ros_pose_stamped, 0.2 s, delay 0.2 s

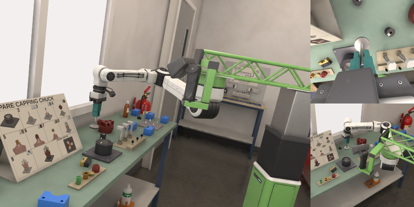R 846 -200 174, 0 0 -100, -34 -94 0, 11. Base. Camera 626 1175 564, -6 -98 -20, -98 3 17
pose: {position: {x: 0.8460, y: -0.2002, z: 0.1735}, orientation: {x: -0.985, y: 0.172, z: -0.002, w: 0.001}}
gripper: {position: 0.0114}
base: {forward: 0.0000, left: 0.0000, turn_left: 0.000}

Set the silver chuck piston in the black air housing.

pose: {position: {x: 0.7878, y: -0.1178, z: 0.2077}, orientation: {x: -0.985, y: 0.172, z: 0.001, w: 0.002}}
gripper: {position: 0.0004}
